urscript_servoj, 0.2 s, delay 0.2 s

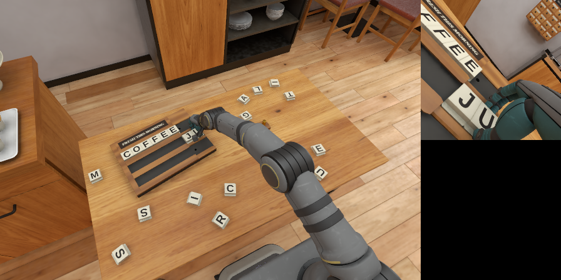R joints -4 68 1 55 6 20 -10, 697 74 34, 1 1 -100, 99 16 1, 31, tips 12 17 104, 20 61 105, 6 61 105. Torso joints 593. Base. Camera 187 256 794, 49 -24 -84, -43 -90 0
servoj([-0.0680, 1.1873, 0.0250, 0.9574, 0.1098, 0.3443, -0.1786])
rq_move(158)
set_thumb([0.012, 0.017, 0.104])
set_index([0.020, 0.061, 0.105])
set_middle([0.006, 0.061, 0.105])
set_torso([0.593])
set_base([0.000, 0.000, 0.0000])

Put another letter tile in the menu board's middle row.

servoj([-0.1737, 1.1800, -0.0403, 0.9735, 0.1091, 0.3324, -0.0781])
rq_move(201)
set_thumb([0.013, 0.019, 0.104])
set_index([0.020, 0.060, 0.105])
